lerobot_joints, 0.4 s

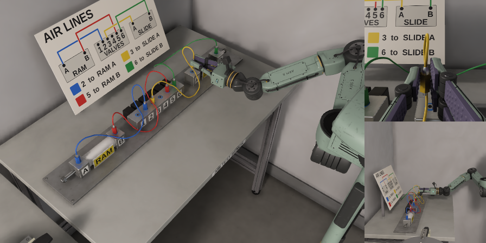R joints 76 106 -105 129 -20 -48 -57, 828 -68 939, 99 12 3, 12 -99 -1, 13. Torso joints 555. Base. Camera 43 858 1879, 47 -51 -72, -73 -68 0
{"j1.pos": 76.4, "j2.pos": 106.5, "j3.pos": -105.4, "j4.pos": 129.0, "j5.pos": -20.5, "j6.pos": -47.8, "j7.pos": -56.9, "grip.pos": 11, "t1.pos": 554.8, "forward.pos": 0.0, "left.pos": 0.0, "turn_left.pos": 0.0}

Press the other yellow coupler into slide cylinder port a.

{"j1.pos": 73.1, "j2.pos": 107.7, "j3.pos": -107.0, "j4.pos": 127.5, "j5.pos": -16.2, "j6.pos": -51.5, "j7.pos": -59.1, "grip.pos": 0, "t1.pos": 554.8, "forward.pos": 0.0, "left.pos": 0.0, "turn_left.pos": 0.0}
